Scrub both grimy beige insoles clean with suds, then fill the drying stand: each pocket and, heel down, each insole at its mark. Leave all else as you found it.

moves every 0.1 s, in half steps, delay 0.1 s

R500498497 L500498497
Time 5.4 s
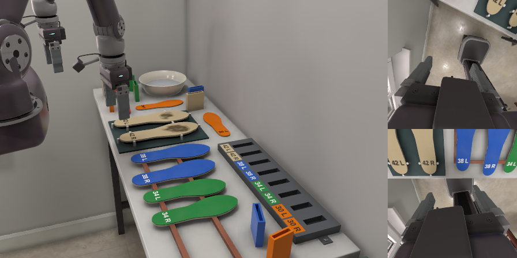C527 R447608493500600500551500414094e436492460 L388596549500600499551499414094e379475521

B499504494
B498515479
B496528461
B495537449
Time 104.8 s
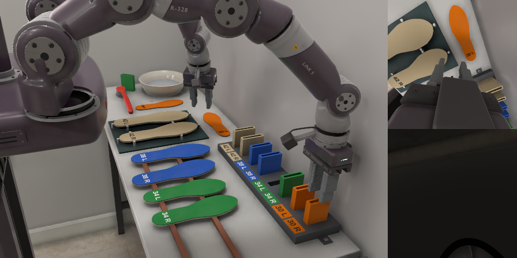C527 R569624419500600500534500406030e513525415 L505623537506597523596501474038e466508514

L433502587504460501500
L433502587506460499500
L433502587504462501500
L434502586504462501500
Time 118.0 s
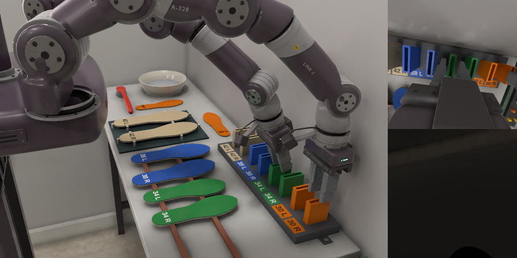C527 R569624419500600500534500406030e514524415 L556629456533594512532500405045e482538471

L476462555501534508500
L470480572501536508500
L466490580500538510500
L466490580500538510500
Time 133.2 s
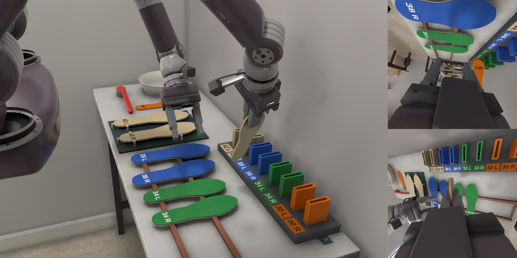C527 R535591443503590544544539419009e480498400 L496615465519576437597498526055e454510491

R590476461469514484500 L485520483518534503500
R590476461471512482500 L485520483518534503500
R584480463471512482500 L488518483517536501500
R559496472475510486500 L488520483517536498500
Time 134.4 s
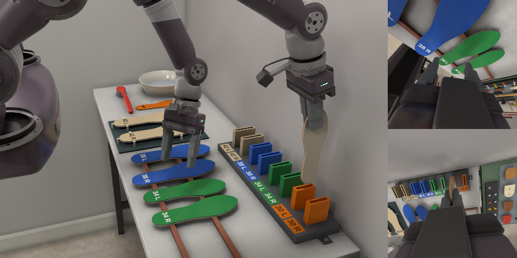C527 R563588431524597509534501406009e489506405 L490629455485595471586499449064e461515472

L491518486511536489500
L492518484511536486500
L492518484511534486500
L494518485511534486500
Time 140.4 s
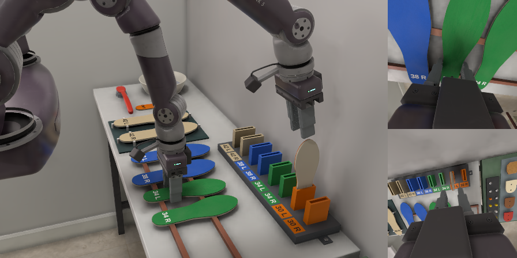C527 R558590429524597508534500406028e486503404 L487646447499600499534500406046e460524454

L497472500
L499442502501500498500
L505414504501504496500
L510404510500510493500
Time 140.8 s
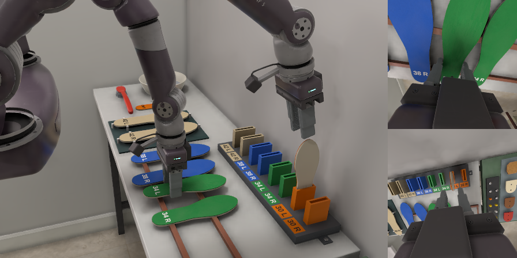C527 R558590429524597508534500406028e486503404 L487642447500600499534499406046e459519454

L524424521501518488500
L537454531502526484500
L544472534501532478500
L546476535503532477500
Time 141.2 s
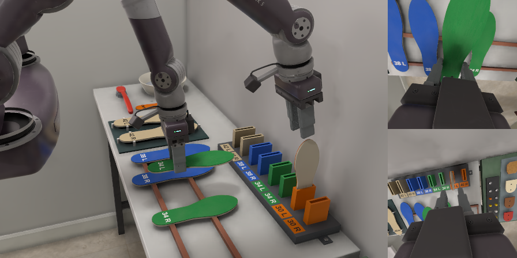C527 R557590429524597508534500406028e486503404 L492626451509600500522498402046e454506458

L544474534503532477500
L543474533501532476500
L543474533501532476500
L542472534503532477500
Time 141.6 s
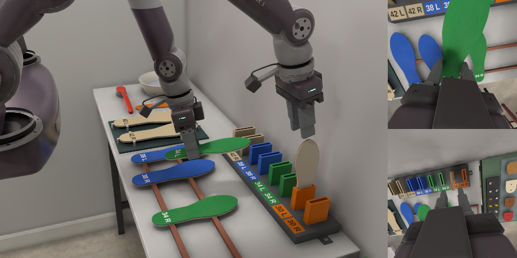C527 R558590429524597508534500406028e486503404 L500621457523597497500497400046e454503464

L528468532500534477500
L512464527497534478500
L492460524494532478500
Re502500501 L476458522493532480500e420516529
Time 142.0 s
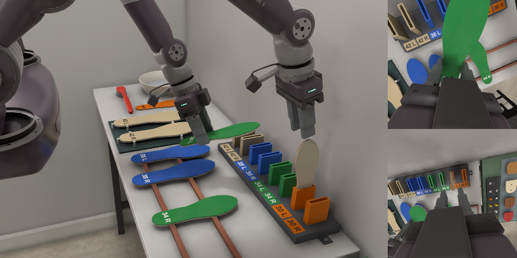C527 R558590429524597508534500406028e486503404 L509614464539591488474499403046e442507471

Re502498501 L473462519493534480500e435508526
R494498501503498500506 L475472516492534481500e464502528
R480498507508496503500 L481500508488534483500e494510528
R459500514517494508500 L490524500488534483500
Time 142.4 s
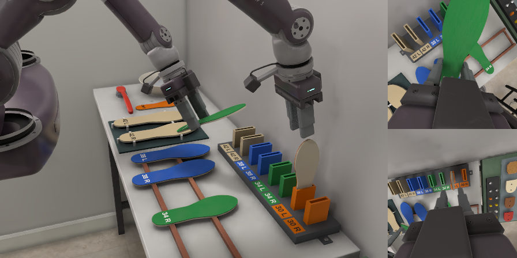C527 R557590430524597509534500406034e486502404 L504606468548584473452499412046e428509477

R437500520526490512500 L495544496486532482500e530546530
R423498522531488516500 L495548494486532482500
R413500524532486517500e490486487 L496552492485532483500e543558536
R412500526534486518500e491490488 L495550494487532485500e548558537
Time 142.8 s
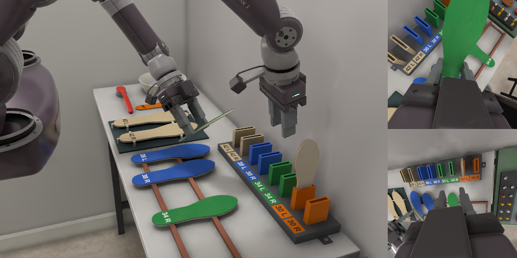C527 R546590433515595526539518410034e482497401 L503614468549574453432498427046e432518483

R412498526534486518500e494492488 L496544495488526486500e543550533
R412496526535486517500e496492489 L495532496490518490500e532540524
R412496523535486517500 L495516496496510495500
R415494523535488517500
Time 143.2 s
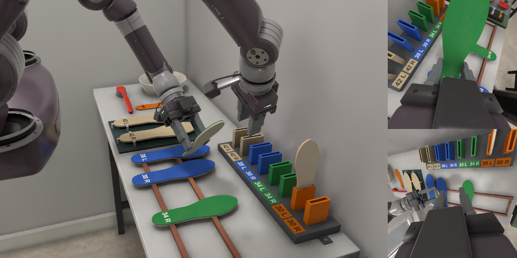C527 R530591438502589546544540420034e479493397 L503623467545565439420499440046e441528490

R428496518529488515500
R446496514521490511500 L497498500500500500500
R471498508512494507500
R489498504
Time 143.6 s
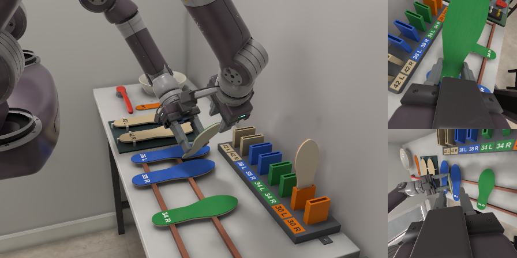C527 R515590442489576563545561435034e478494395 L503624467545564437418500442046e441529490

hold
hold
hold
hold
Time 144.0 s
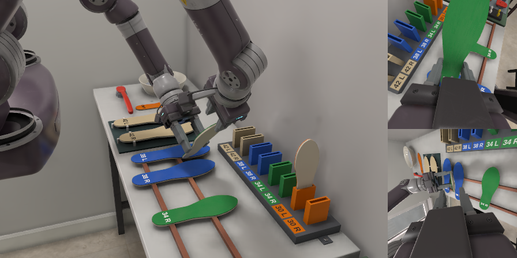C527 R513590443486574566545564438034e478494395 L503624467544564437418500442046e441529490

R498500499 L498498499
L500498497
hold
hold
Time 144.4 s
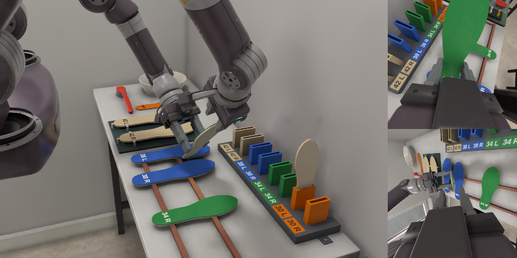C527 R513590443486574566545564438034e478495395 L503624467544564437418500442046e441529490

hold
R491518511503500500500
R486536525
R484542533503498500500
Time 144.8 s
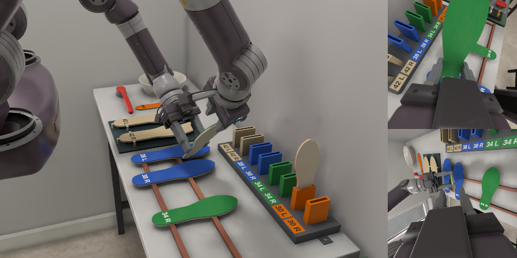C527 R512591444486573566545565438034e479496395 L503624466545564437418500442046e441529490

R488540536
R490536533
R491530528
R492516517
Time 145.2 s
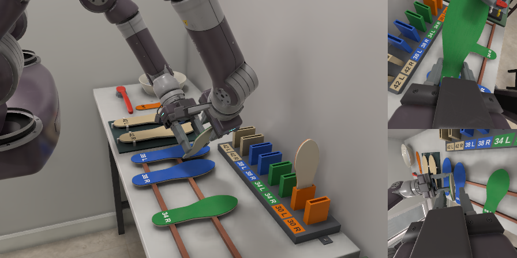C527 R510600451485573567545565439034e481502400 L503624467544564437418500442046e441529490

R496504505
hold
R498498499500500500466
hold
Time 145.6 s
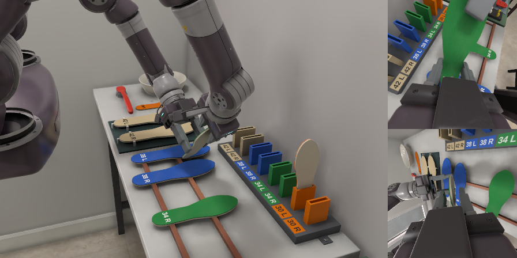C527 R509603454485573567545565439034e482504402 L503624466544564437418500442046e441529490

hold
hold
hold
hold
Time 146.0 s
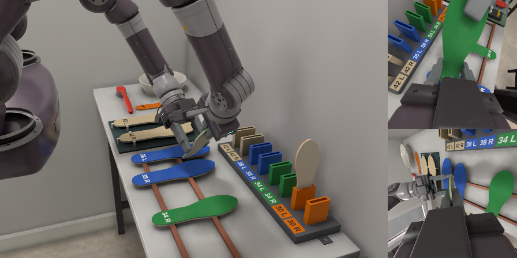C527 R509603454485573567545565439009e482504402 L503624467544564437418500442046e441529490

L498498499500500500514
hold
hold
hold
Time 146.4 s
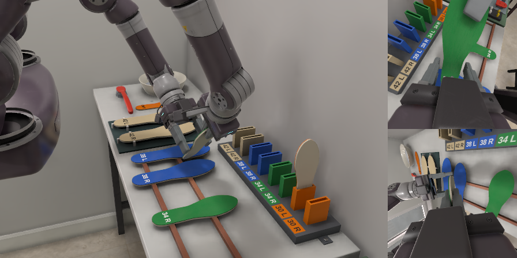C527 R509603454485573567545565439009e482504402 L503624466544564437418500442059e441529490

hold
hold
R512494494495504496500 L487486513502500501500
R530486490489506494500 L481474525506500505500
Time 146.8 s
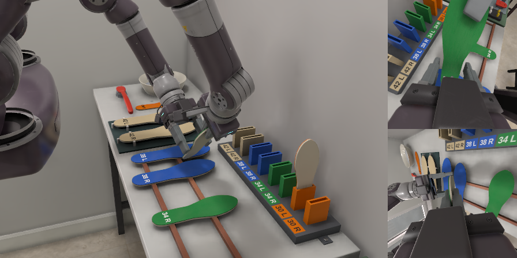C527 R509603454485573567545565439009e482504402 L503624466544564437418500442060e441529490

R547468491480508490500 L483478522517500511500
R558454497475510486500 L489490511525500517500
R564444499472512484500 L494494505528500519500
R564444499471514482500 L496496505530500520500
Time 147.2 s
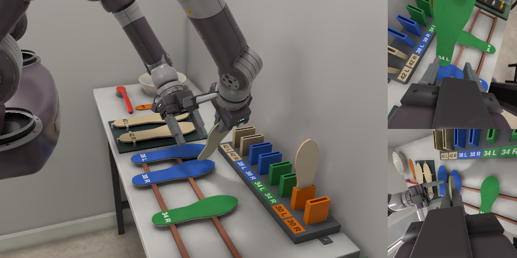C527 R518597452494581558545554429009e480498403 L500620470539573444418500442060e440521489

R564442499471514482500 L495496506530500520500
R566444500472512484500 L495494506530500520500
R567450501471512485500 L494494505530500523500
R569462505471514485500 L494494505530500523500
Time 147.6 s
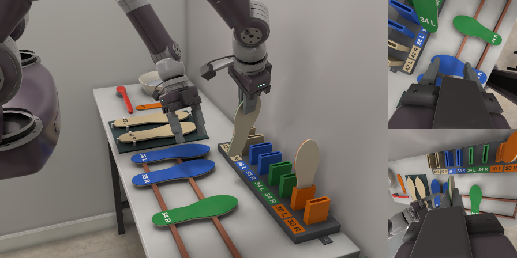C527 R532585452509591540543532416009e477491406 L499620472527588461418500442060e443513484

R573480510471514485500 L492494507530500520500
R572498515471512485500 L492494507530500520500
R559506515476510489500 L492494507530500520500
R543506510483508492500 L492494507528500519500
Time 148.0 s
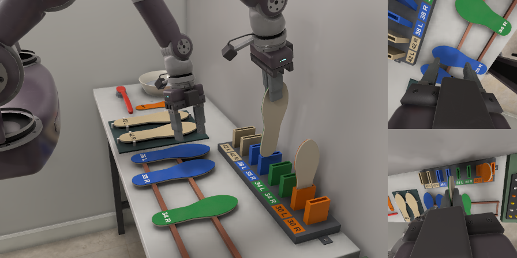C527 R548581454521596518537509408009e481497414 L498619473513597482418500442060e449506479

R520504503491504496500 L494492505523500515500
L495492504519498512500
hold
L497498500503500502500
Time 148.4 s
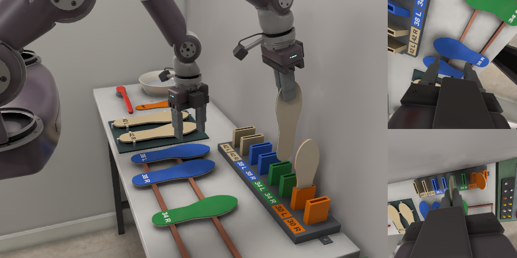C527 R554582455525596509534500406009e483502417 L497618475501600498419500442060e452505474

hold
hold
R496502499499498502500
R492504497499498504500
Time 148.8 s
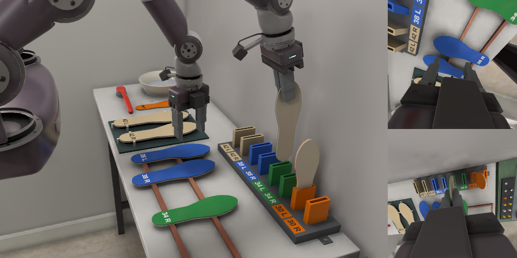C527 R554582455525596509534500406009e483502417 L497617475500600500418500442060e453506473

R494508498
R497510498
R498512499
R497514498
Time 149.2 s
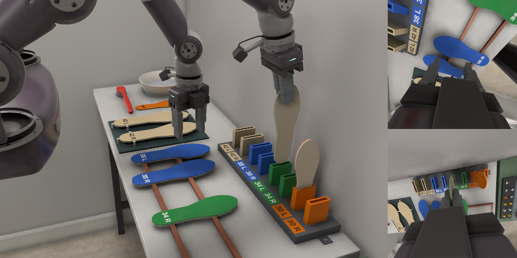C527 R553584455523597509535501406009e484504418 L497617475500600500419500442060e453506473

R496514499
R497512500
R498508499
R498502499
